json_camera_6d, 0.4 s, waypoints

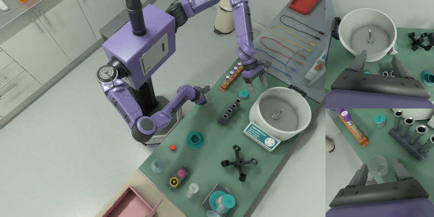R 264 -62 1255, 70 10 71, 30 86 -42, 70. L 490 -103 1086, 47 79 39, -80 57 -20, 72. Base. Camera 1202, -7 -42 -91
{"right": {"position": [0.264, -0.062, 1.255], "rotation": [0.648, -0.505, -0.569, 0.303, 0.857, -0.416], "gripper": 0.070}, "left": {"position": [0.490, -0.103, 1.086], "rotation": [0.381, 0.218, -0.899, -0.798, 0.568, -0.201], "gripper": 0.072}, "base": [0.000, 0.000, 0.000]}

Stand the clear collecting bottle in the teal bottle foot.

{"right": {"position": [0.264, -0.063, 1.255], "rotation": [0.649, -0.505, -0.569, 0.303, 0.857, -0.416], "gripper": 0.043}, "left": {"position": [0.490, -0.103, 1.086], "rotation": [0.381, 0.218, -0.899, -0.798, 0.568, -0.201], "gripper": 0.072}, "base": [0.000, 0.000, 0.000]}
